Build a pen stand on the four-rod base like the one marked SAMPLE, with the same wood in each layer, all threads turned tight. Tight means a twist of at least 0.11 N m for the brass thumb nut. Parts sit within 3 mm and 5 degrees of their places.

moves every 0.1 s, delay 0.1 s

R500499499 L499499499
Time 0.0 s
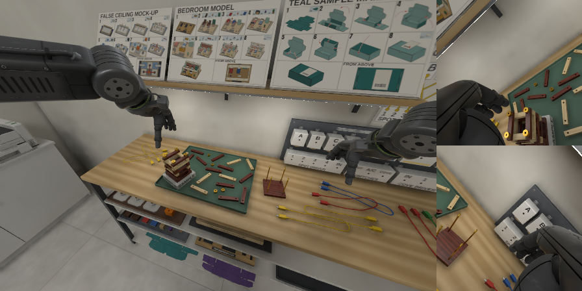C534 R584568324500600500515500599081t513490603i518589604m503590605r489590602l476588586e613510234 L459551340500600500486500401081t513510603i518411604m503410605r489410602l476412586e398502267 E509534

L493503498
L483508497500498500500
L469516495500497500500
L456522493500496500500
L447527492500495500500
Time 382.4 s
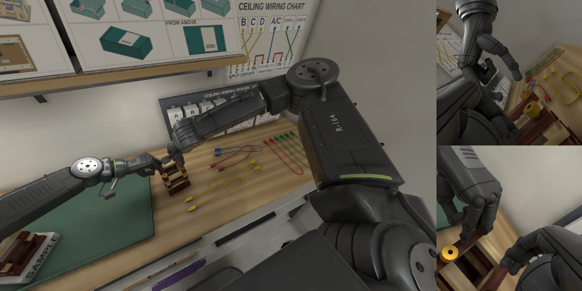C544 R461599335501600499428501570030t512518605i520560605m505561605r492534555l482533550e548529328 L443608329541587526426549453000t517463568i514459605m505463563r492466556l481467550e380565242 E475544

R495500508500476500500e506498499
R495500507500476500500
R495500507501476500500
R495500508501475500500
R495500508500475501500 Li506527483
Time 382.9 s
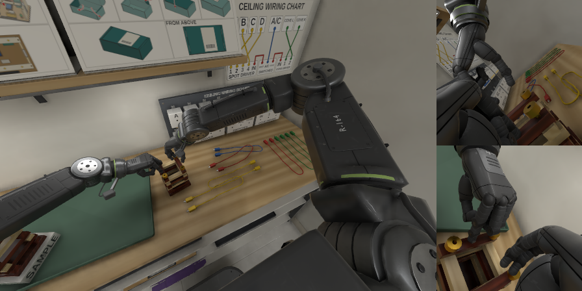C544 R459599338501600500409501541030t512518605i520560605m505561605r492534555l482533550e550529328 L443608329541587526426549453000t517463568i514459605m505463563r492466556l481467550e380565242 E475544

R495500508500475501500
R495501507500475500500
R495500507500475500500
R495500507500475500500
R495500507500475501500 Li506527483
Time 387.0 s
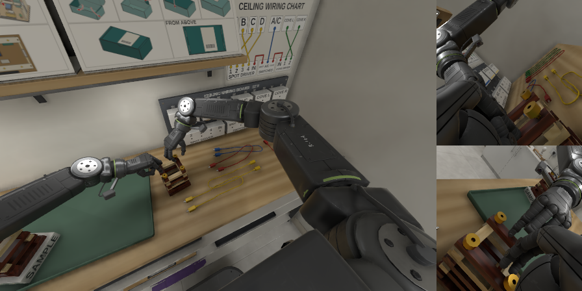C544 R458605346500600501426500433030t512518605i520559605m505562605r492534555l482533550e538553331 L443608329541587526426549453000t517463568i514459605m505463563r492466556l481467550e380565242 E475544

R489501518m499493499
R485501518m499490499
R483501513m499489498 Li506528483
R482501505i497491499e478496497
R488502491i497490499m500500499e494495500
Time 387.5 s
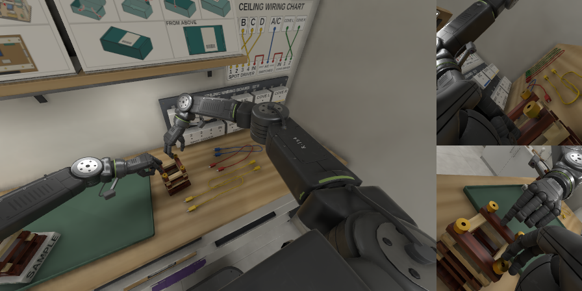C544 R455605352500600500426500433033t512518605i522568606m505559605r492534555l482533550e530554330 L443608329541587527426549453000t517463568i514458605m505463563r492466556l481467550e380565242 E475544

R496501479i499494499m500502501
R508500477i500499500
R517500482i501502501m500502501
R520500495
R518501506i500501500
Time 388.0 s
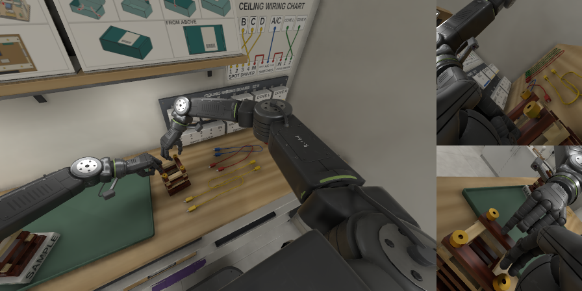C544 R455605346500600501426501433028t512518605i520559605m505560606r492534555l482533550e534552331 L443608329541587526426549453000t517463568i514458605m505463563r492466556l481467550e380565242 E475544

R507501514
R496501517m500498499
R488501519m500493498
R485502518m499489498
R483501513m499488498
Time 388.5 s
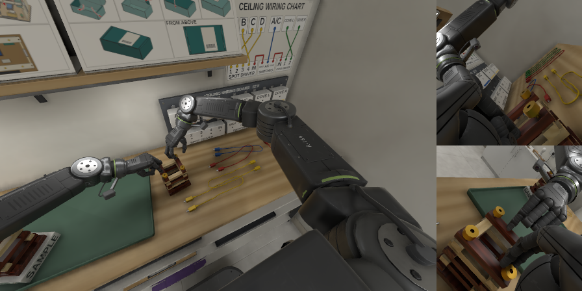C544 R457605350500600500426500432034t512518605i521563606m506568607r492534555l482533550e535553331 L443608329541587527426549453000t517463568i514458605m505463563r492466556l481467550e380565242 E475544

R483501505i498491499m500494499
R491501491i498489499m500501500
R500501480e514493503
R505500481i500499500e517494504
Ri500502500
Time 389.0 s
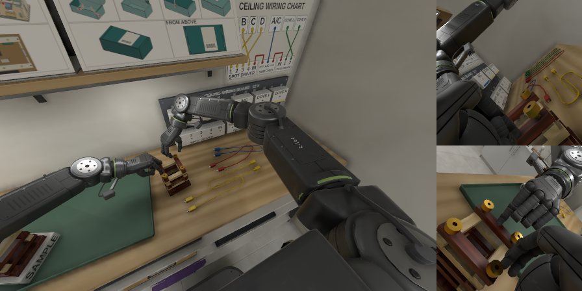C544 R453605350500600500426500433028t512518605i519558605m505559605r492534555l482533550e530553330 L443608329541587526426549453000t517463568i514458605m505463563r492466556l481467550e380565242 E475544

Rm500501500
R499501499
hold
hold
R504501496
R510501494
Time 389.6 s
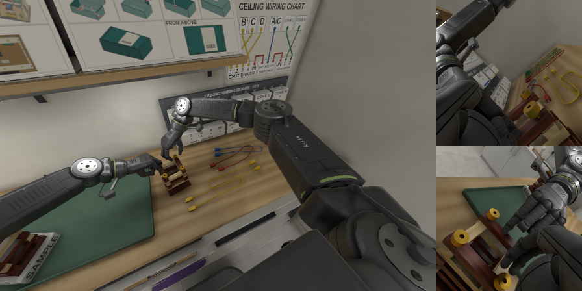C544 R454606347500600500426500433029t512518605i519560605m505560605r492534555l482533550e533553330 L443608329541587526426549453000t517463568i514459605m505463563r492466556l481467550e380565242 E475544

R514501499
R514500508
R506501514
R496501517m500498500
R489501518m500493499
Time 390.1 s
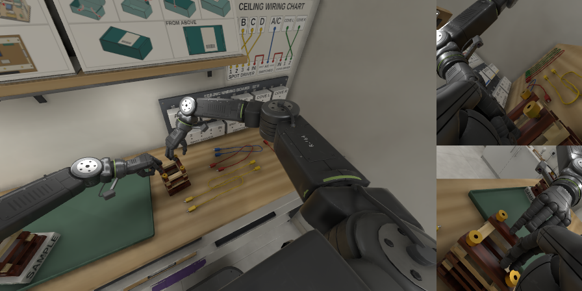C544 R458605347500600500426500433032t512518605i519560605m506566606r492534555l482533550e538553331 L443608329541587526426549453000t517463568i514458605m505463563r492466556l481467550e380565242 E475544

R485501518m499489498
R483501513i499496500m499488498
R483502504i498491500m499493499
R488501490i498489499m500501500
R496501479e512495502
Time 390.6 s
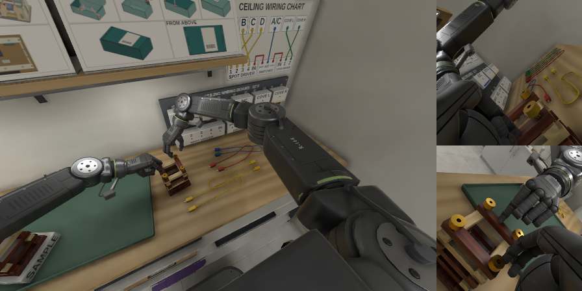C544 R453606352500600500426500433029t512518605i520563606m505557605r492534555l482533550e529554330 L443608329541587526426549453000t517463568i514458605m505463563r492466556l481467550e380565242 E475544

R508500477i500499500e524493504
R517500482i501502500
R520501495
R517501507i500502500
R507501514
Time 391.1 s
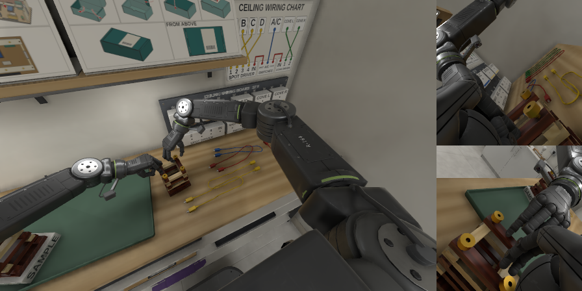C544 R456606346500600501426501433028t512518605i520559605m505560605r492534555l482533550e537553331 L443609329541587526426549453000t517463568i514459605m505463563r492466556l481467550e380566242 E475544

R496501517
R489501518
R485501519m499490499
R483501513m499489498
R483501504i498491499
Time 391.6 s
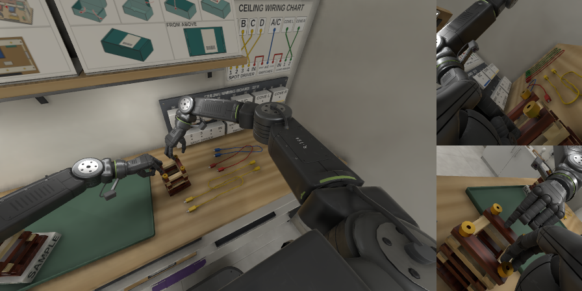C544 R456606351500600500426500432035t512518605i522568606m506563606r492534555l482533550e532554331 L443609329541587527426549453000t517463568i514458605m505463563r492466556l481467550e380566242 E475544

R488501490i498489499m499500500
R496501479m500502501e510495503
R508501477i500499500m500503501
R517501482i500502500
R520500495
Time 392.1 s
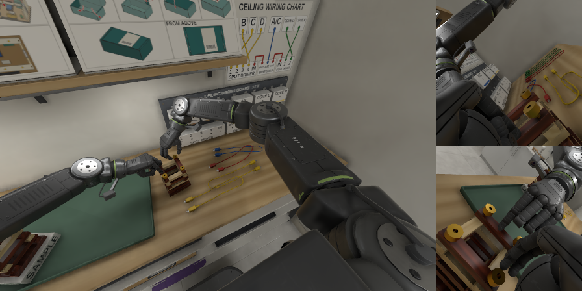C544 R453606347500600501426501433028t512518605i519557605m505559605r492534555l482533550e532553330 L443608329541587526426549453000t517463568i514459605m505463563r492466556l481467550e380565242 E475544

R518500507
R507500514
R496501517
R489501518m500493498
R485502518m499489498
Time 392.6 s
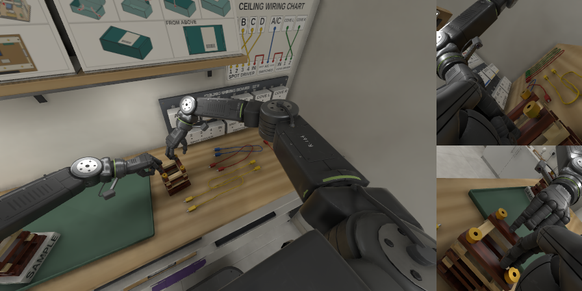C544 R458605349500600500426500433033t512518605i519560605m506569607r492534555l482533550e536553331 L443608329541587527426549453000t517463568i514458605m505463563r492466556l481467550e380565242 E475544

R483502513m499488498
R482502505i498491499m500493498
R488501490i498489499m500500499
R496500479m500503501e512493502
R508500477i500499500e525494504
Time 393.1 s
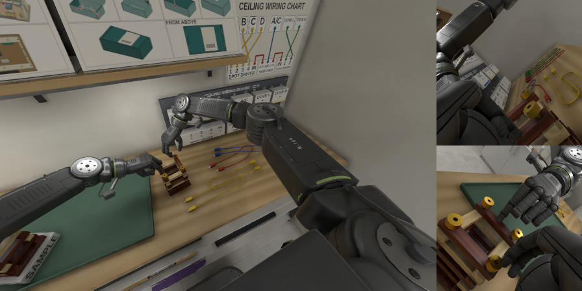C544 R452606351500600500426500433027t512518605i520560605m505557604r492534555l482533550e528554329 L443608329541587526426549453000t517463568i514459605m505463563r492466556l481467550e380565242 E475544

R517500482i501502501m500502501e529493504
R520501495
R518500507i500502500
R507501514
R496501517
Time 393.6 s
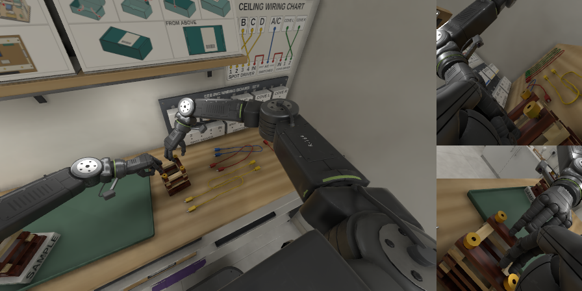C544 R458606346500600501426500433030t512518605i520560606m505562606r492534555l482533550e538552331 L443608329541587526426549453000t517463568i514459605m505463563r492466556l481467550e380565242 E475544

R489501518m499493499
R485502518m499489498
R483502513m499488498
R482502505i498491499m500493498
R488501490i498489499m500500499
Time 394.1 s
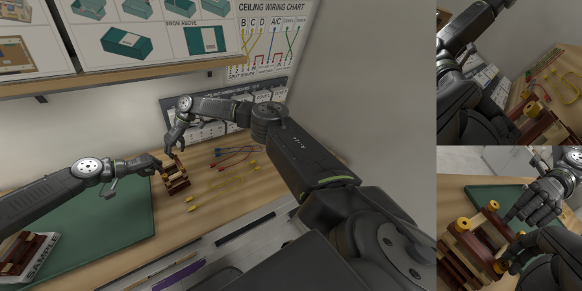C544 R455606352500600500426500433033t512518605i521568606m505559605r492534555l482533550e530554330 L443608329541587526426549453000t517463568i514459605m505463563r492466556l481467550e380566242 E475544

R496500478m500503501
R508500477i500499500e525494504
R517500483i500502501m500502501
R520500495
R517501506
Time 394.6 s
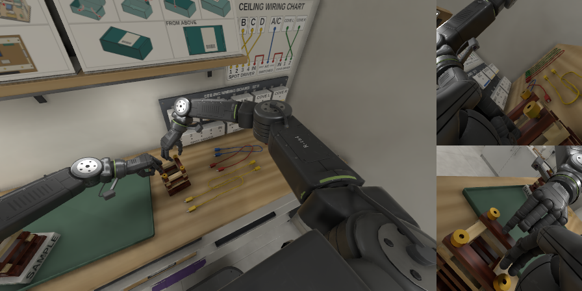C544 R455606346500600501426501433028t512518605i520559605m505560606r492534555l482533550e534553331 L443608329541587526426549453000t517463568i514459605m505463563r492466556l481467550e380565242 E475544

R507501514
R496501517
R489501519m500493499
R485502519m499490498
R483502513i499497499m499489497
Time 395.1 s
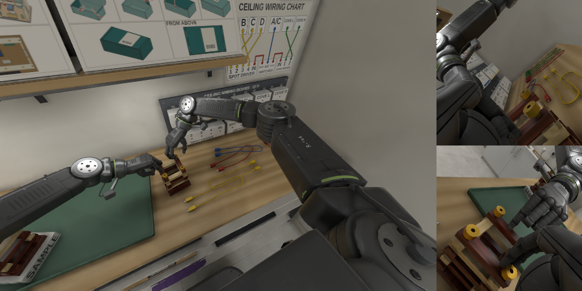C544 R457606350500600500426500432035t512518605i521563606m506568607r492534555l482533550e535553331 L443608329541587527426549453000t517463568i514458605m505463563r492466556l481467550e380566242 E475544

R483502504i498490499m499493498
R491501491i498489498m500499500
R500500480i499492498m500502501e515495503
R505500482i500499500m500503501
R504500489i500502501
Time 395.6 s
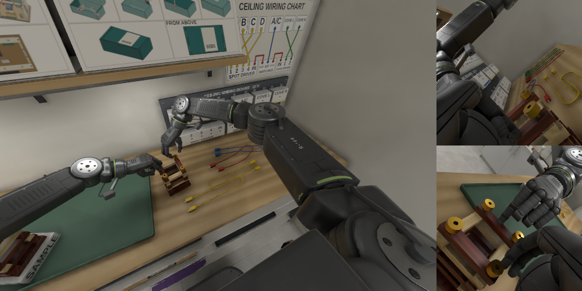C544 R453606350500600500426500433027t512518605i519558605m505558605r492534555l482533550e530554330 L443608329541587526426549453000t517463568i514459605m505463563r492466556l481467550e380565242 E475544

Rm500501500
Ri500502500
Li505527484
hold
R502501498
R507501494 Li505526484
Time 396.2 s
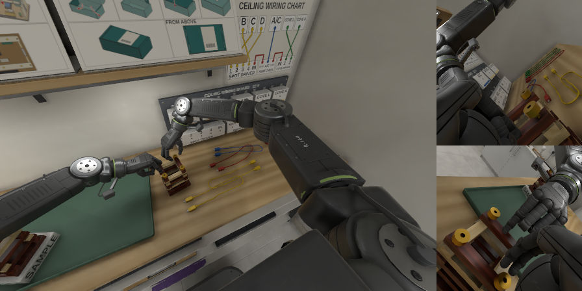C544 R454606347500600501426500433029t512518605i520560605m505560605r492534555l482533550e533552330 L443607329541587526426549453000t517463568i514459605m505463563r492466556l481467550e380565242 E475544

R512501495 Li505526485
R515500503
R510500511
R501501516 Li505525485
R492501518 Li505526485
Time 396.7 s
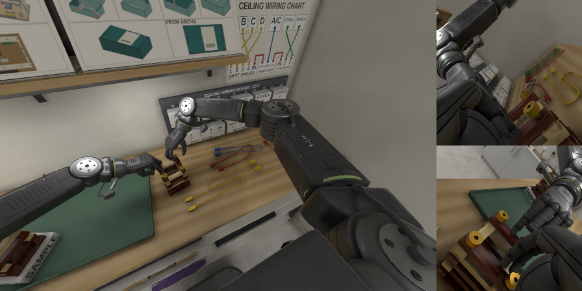C544 R458605347500600500426500433031t512518605i520560605m505564606r492534555l482533550e538552331 L443608329541587526426548453000t517463568i514459605m505463563r492466556l481467550e380565242 E475544

R487501519m499492499
R484501516m499489498 Li505526485
R482501509i498493500m499490498
R485502497i498489499m500497499e488498498
R491501483i498490499m500501500e503494501
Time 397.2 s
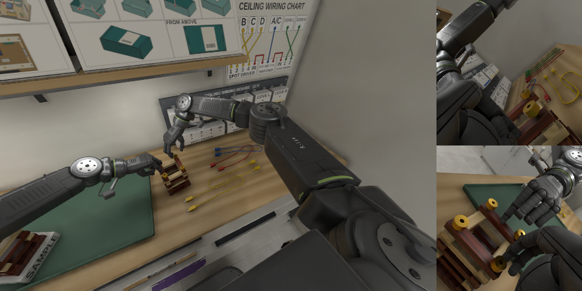C544 R454606352500600500426500433031t512518605i521566606m505558605r492534555l482533550e529554330 L443608329541587526426549453000t517463568i514458605m505463563r492466556l481467550e380565242 E475544

R502500477i500498500m500503501 Li505526485
R513500479i500501500
R520500489i501503500
R520501502
R513501511
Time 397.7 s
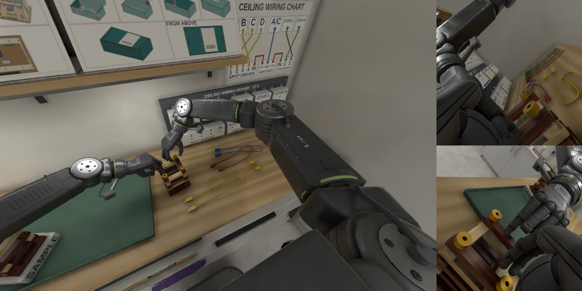C544 R455606346500600501426501433029t512518605i520559605m505560605r492534555l482533550e536553331 L443608329541587526426549453000t517463568i514458605m505463563r492466556l481467550e380566242 E475544

R501501516
R492501518m500496499
R487502519m500492498
R484502516m500489498
R482501509i497494500m500491498
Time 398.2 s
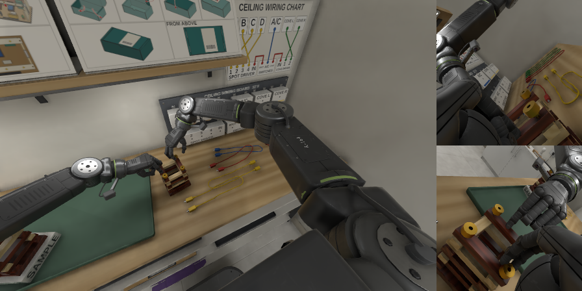C544 R456606351500600500426500432035t512518605i522566606m505565606r492534555l482533550e533554331 L443608329541587527426549453000t517463568i514458605m505463563r492466556l481467550e380566242 E475544

R485501497i497490500m500498500
R492501483i498490499m500502500e503496502
R502500477i500497500
R513500479i500501500
R520500489
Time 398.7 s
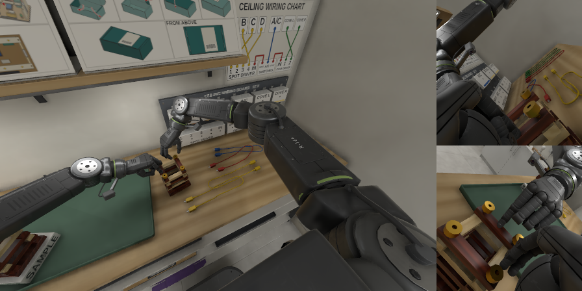C544 R452606348500600501426501433028t512518605i519557605m506559605r492534555l482533550e531553330 L443608329541587526426549453000t517463568i514458605m505463563r492466556l481467550e380565242 E475544

R521501502
R513501511
R501501516
R492501518
R487501519m498492499
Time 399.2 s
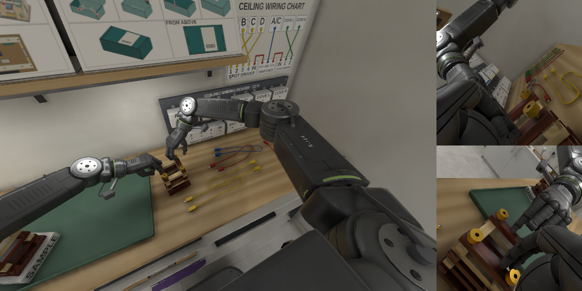C544 R458606348500600500426500433032t512518605i520560606m507567606r492534555l482533550e537553331 L443608329541587526426549453000t517463568i514458605m505463563r492466556l481467550e380565242 E475544

R484502516m498489499
R482502510i498494499m499490498
R485501498i498490499m500498500e487497498
R491500483i499491498m500501500
R502500476i500497500m500503501
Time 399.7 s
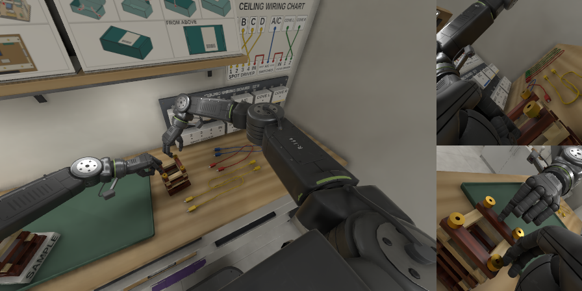C544 R453606352500600500426500433028t512518605i520561606m505557605r492534555l482533550e528554329 L443608329541587526426549453000t517463568i514458605m505463563r492466556l481467550e380565242 E475544

R513500478i500501500
R520500489
R520501502
R513501512
R501501516 Li505525486
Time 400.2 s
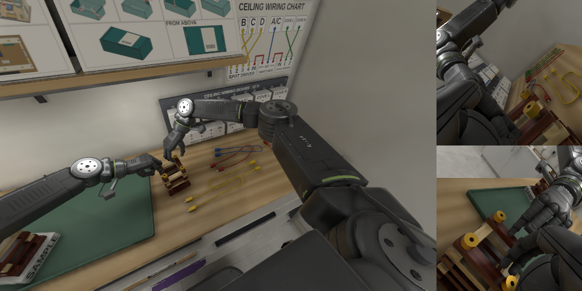C544 R457606346500600501426501433029t512518605i520560605m505560606r492534555l482533550e537553331 L443608329541587526426549453000t517463568i514459605m505463563r492466556l481467550e380565242 E475544

R492501518m500496499
R487501519m499492498
R484501516m499489497
R482501510m500490498
R486502499i497490499m500497499e489497498
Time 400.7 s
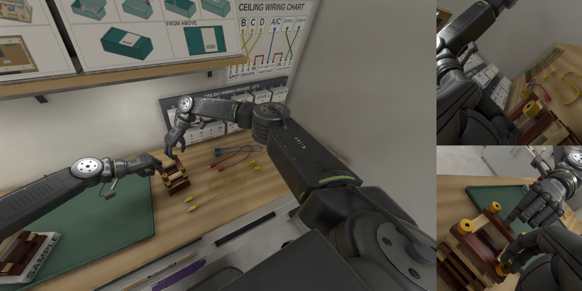C544 R455606352500600500426500432033t512518605i523568606m505561605r492534555l482533550e531554331 L443608329541587527426549453000t517463568i514458605m505463563r492466556l481467550e380566242 E475544

R496501485i498491499m500502501e507493502
R504500480i500497500e517494504
R505500485i500501500
hold
R500501497 Li505524486
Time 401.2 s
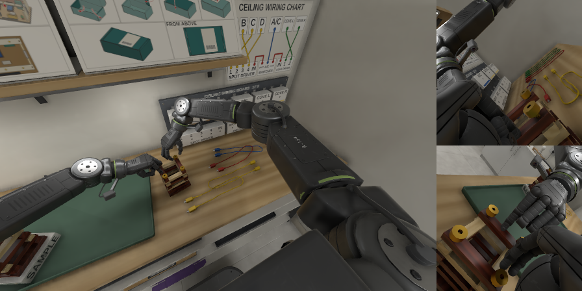C544 R454607347500600501426501433028t512518605i520558605m505560605r492534555l482533550e532553330 L443609329541587526426548453000t517463568i514459605m505463563r492466556l481467550e380566242 E475544

hold
hold
R499500500 Li505525486
R498500499499501500500
Li506525485
hold
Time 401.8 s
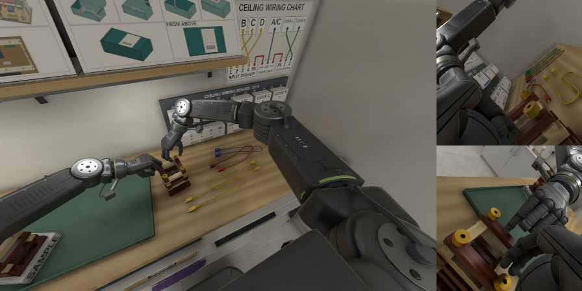C544 R454607347500600500426500433029t512518605i520560605m505560605r492534555l482533550e533553330 L443609329541587526426549453000t517463568i514458605m505463563r492466556l481467550e380566242 E475544

hold
Li506526485
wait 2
Rt500506500i500496500m500495500
Li506526484
Rt500506500i500496500m500495500
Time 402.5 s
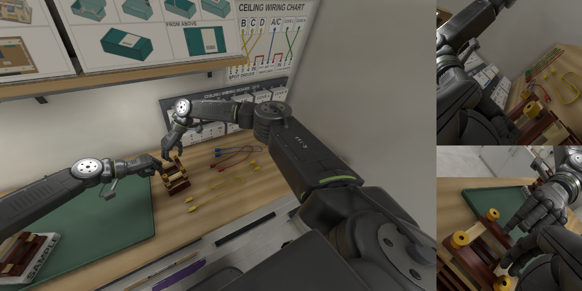C544 R454607346500600500425500434025t512521605i520558605m505558605r492534555l482533550e533553330 L443609329541587526426549453000t517463568i514458605m505463563r492466556l481467550e380566242 E475544

Rt500505500i500496500m500495500
Rt500501500i500496500m500495500 Li506526484
Ri500496501m500495500 Li506526484
Ri500496500m500495499 Li506526484
Ri500495500m500499500
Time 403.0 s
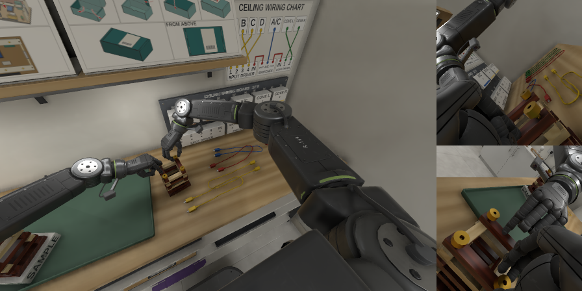C544 R454607346500600500425500434015t512524605i520552606m505551606r492534555l482533550e533553330 L443609329541587526426549453000t517463568i514459605m505463563r492466556l481467550e380566242 E475544

Ri500494500
Ri500495500 Li506527484
Rt501509497i500497498m500496498
Rt503524491i498491495m500489494r500500498l501500498
Rt503529488i497488494m499486493 Li506526484
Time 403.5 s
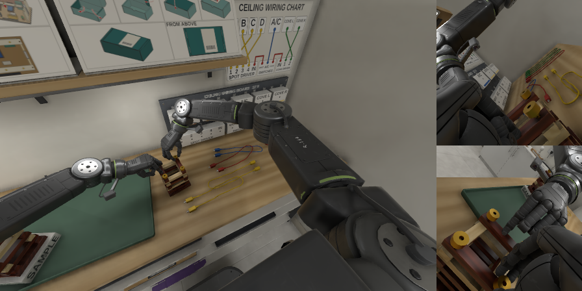C544 R454607346500600500425500433012t512525604i520548606m505550605r492534555l482533550e533553330 L443609329541587526426549453000t517463568i514459605m505463563r492466556l481467550e380566242 E475544

Rr500500497
R499500501m499486493l501500498
Rt502528487i498486494m500484492r500500498 L499516498
Rt502531484i497484492m500482490r500500498l500500498
Rt502533482m498481489r500500498l500500498
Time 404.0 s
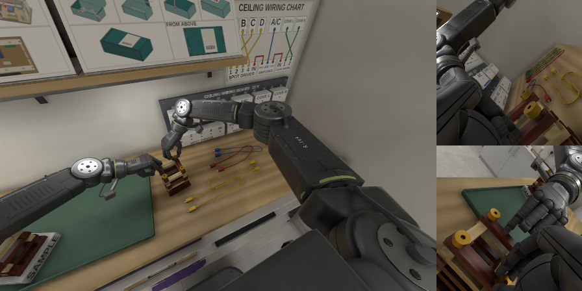C544 R454607346500600500425500433007t514528604i521546604m507550605r492534552l483533547e533553330 L443609329541587526426549453000t517463568i514459605m505463563r492466556l481467550e380566242 E475544

R499500500i495488494m497480489r500500498l500500498
Ri494492496m498479488r500500498l500500498
Rr500500498
hold
Ri497488494r500501498l500501499
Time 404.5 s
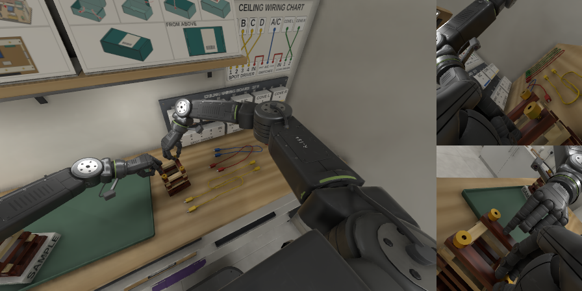C544 R454607346500600500425500433006t514529604i520544604m505550606r492534549l482533545e533553331 L443608329541587526426548453000t517463568i514460605m505463563r492466556l481467550e380566242 E475544

hold
R498501501500501499500
R498500500500509499500i495491495m498479487r499501499l500501499
R499500500500520500500
R499501501500531500500
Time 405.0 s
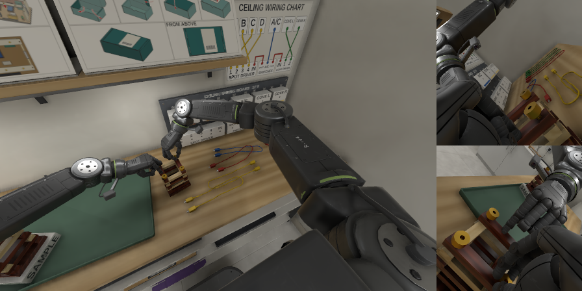C544 R454607346500600500422500437004t514529604i522542603m506550605r492535547l482534543e534553331 L443608329541587526426549453000t517463568i514460604m505463563r492466556l481467550e380566242 E475544

R499501501500540500500e529482502 Le501505501
R499501501500545500500
R498500501500547500500
R498500501499548501500i496492496m497477486r500501500e508457496
R498500501499548501500
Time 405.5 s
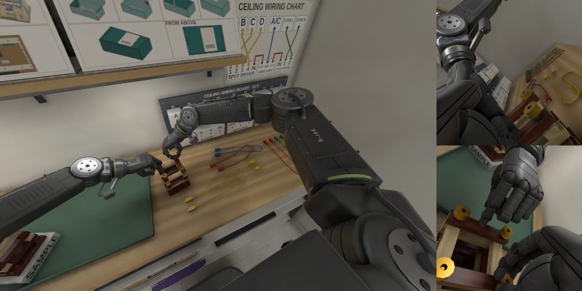C544 R454606346501600500401501490005t511530603i521542603m506552606r491535547l482535543e544545331 L443608329541587526426548453000t517463568i514459605m505463563r492466556l481467550e380565242 E475544

R499500501499548501500e492459493
R499500502500545501500e494479496
R499499503500533501500t509531483i498495497m497475485
Ri499497499 Li506527484
Rt512531483i499499500m497473484 Li506528483
